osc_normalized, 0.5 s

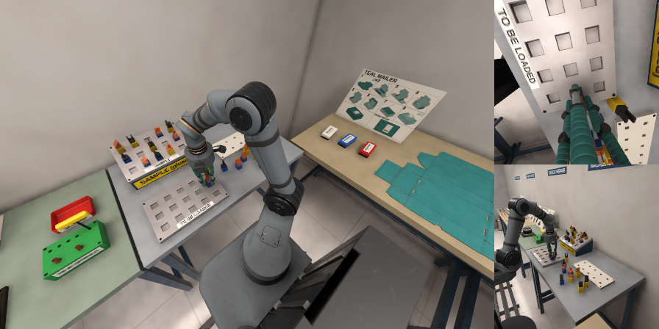R 440 -17 51, 1 0 -100, 86 51 1, 30. Base. Camera 1 119 653, 51 -42 -75, -64 -77 0

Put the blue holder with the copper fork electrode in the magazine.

[0.000, 0.003, -0.082, 0.000, 0.000, 0.000, 0.68, 0.000, 0.000, 0.000]
